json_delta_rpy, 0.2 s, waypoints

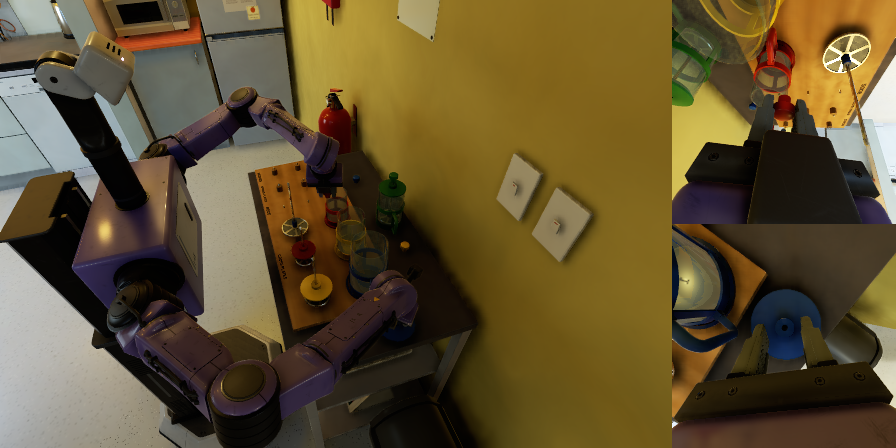R 577 -273 39, 25 26 -93, 71 -70 -1, 42. L 506 93 178, 14 39 -91, -95 32 0, 26. Base. Camera 321 -675 818, 19 69 -70, 96 -29 -3

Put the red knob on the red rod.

{"right": {"position": {"x": -0.3, "y": -0.1, "z": -0.5}}, "left": {"position": {"x": -43.4, "y": -47.5, "z": 3.9}, "rotation": {"roll": 0.0, "pitch": 0.0, "yaw": 13.0}, "grip": 0.25}, "base": {"forward": 0.1, "left": 0.0, "turn_left": 0.0}}
